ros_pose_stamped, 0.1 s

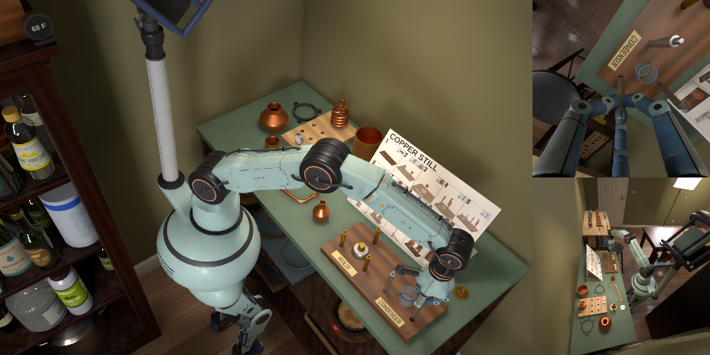R 287 -572 1013, -1 2 -100, 98 17 -1, 8, tips 0 -11 146, 9 5 146, -13 7 146. Base. Camera -386 -792 2157, 38 54 -75, 82 -57 0
pose: {position: {x: 0.2872, y: -0.5723, z: 1.0131}, orientation: {x: -0.643, y: -0.766, z: -0.003, w: 0.009}}
gripper: {position: 0.0077}
thumb: {thumb_x: 0.0000, thumb_y: -0.0107, thumb_z: 0.1459}
index: {index_x: 0.0089, index_y: 0.0050, index_z: 0.1461}
middle: {middle_x: -0.0127, middle_y: 0.0072, middle_z: 0.1461}
base: {forward: 0.0000, left: 0.0000, turn_left: 0.000}

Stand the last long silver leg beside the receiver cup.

pose: {position: {x: 0.2868, y: -0.5722, z: 1.0126}, orientation: {x: -0.643, y: -0.766, z: -0.001, w: 0.004}}
gripper: {position: 0.0000}
thumb: {thumb_x: 0.0000, thumb_y: 0.0024, thumb_z: 0.1389}
index: {index_x: -0.0099, index_y: -0.0033, index_z: 0.1341}
middle: {middle_x: 0.0056, middle_y: -0.0044, middle_z: 0.1341}
base: {forward: -0.0001, left: 0.0000, turn_left: 0.000}
